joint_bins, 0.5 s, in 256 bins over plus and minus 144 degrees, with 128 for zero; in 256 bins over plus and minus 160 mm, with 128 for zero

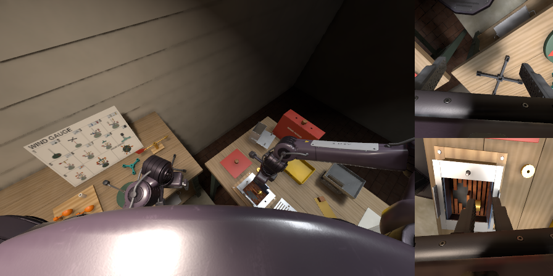R joints 71 56 -117 107 -52 -21 -94, 341 -255 128, -1 0 -100, 77 -64 0, 24. L joints -31 9 -16 135 -5 -103 23, 269 148 234, 0 0 -100, 0 100 0, 110. Torso joints 946. Base. Camera 123 0 843, 54 1 -84, 1 -100 0

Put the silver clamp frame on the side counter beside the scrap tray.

121 126 127 136 130 117 142 56 128 128 128 128 128 128 128 255 128 128 128 128
